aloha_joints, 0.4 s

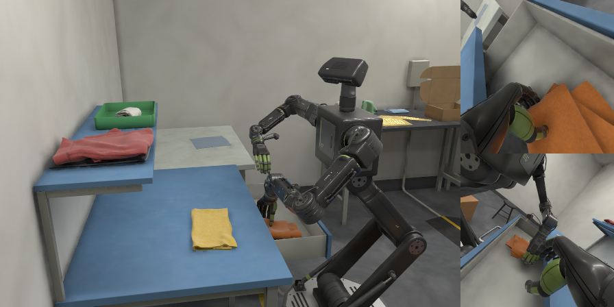R joints 117 87 -140 118 -36 52 88, 300 -242 881, -1 35 -94, 1 94 35, 56, tips 15 11 124, 21 83 125, 4 83 125, -13 83 121, -28 86 109. L joints 51 20 -87 106 47 -67 -5, 332 -34 719, 12 25 -96, -3 97 24, 51, tips 15 -14 124, 21 -80 125, 4 -80 125, -13 -81 122, -28 -82 109. Torso joints 379. Base. Camera 725 1529 1574, -13 -94 -31, -99 15 -1
[0.892, 0.355, -1.513, 1.857, 0.823, -1.163, -0.094, 0.53, 0.015, -0.014, 0.124, 0.021, -0.080, 0.125, 0.004, -0.080, 0.125, -0.013, -0.081, 0.122, -0.028, -0.082, 0.109, 2.048, 1.517, -2.451, 2.060, -0.625, 0.908, 1.543, 0.59, 0.015, 0.011, 0.124, 0.021, 0.083, 0.125, 0.004, 0.083, 0.125, -0.013, 0.083, 0.121, -0.028, 0.086, 0.109, 0.379, 0.000, 0.000, 0.000]

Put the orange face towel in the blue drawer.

[0.890, 0.353, -1.516, 1.855, 0.819, -1.162, -0.092, 0.53, 0.015, -0.014, 0.124, 0.021, -0.080, 0.125, 0.004, -0.079, 0.125, -0.013, -0.080, 0.122, -0.028, -0.082, 0.109, 2.048, 1.517, -2.451, 2.061, -0.625, 0.907, 1.543, 0.59, 0.015, 0.011, 0.124, 0.021, 0.083, 0.125, 0.004, 0.082, 0.125, -0.013, 0.083, 0.121, -0.028, 0.085, 0.109, 0.379, 0.000, 0.000, 0.000]
